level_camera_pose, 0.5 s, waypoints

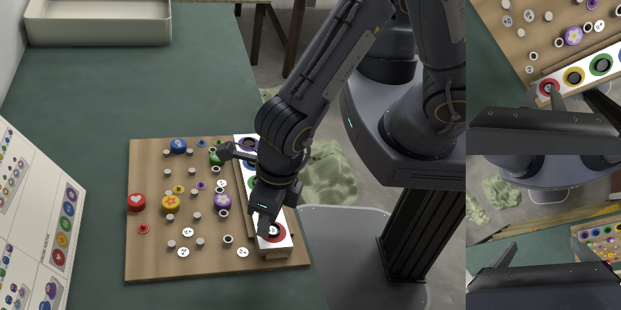R 195 373 972, 0 100 0, -2 0 -100, 110. L 104 611 495, 1 100 0, 39 0 92, 27. Base. Camera 679, 5 67 74, 100 -7 0
R549593493500600500498500400110 L526653374501600500539500592027 B500500500

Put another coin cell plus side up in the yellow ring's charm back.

L517657368500600500541500591030
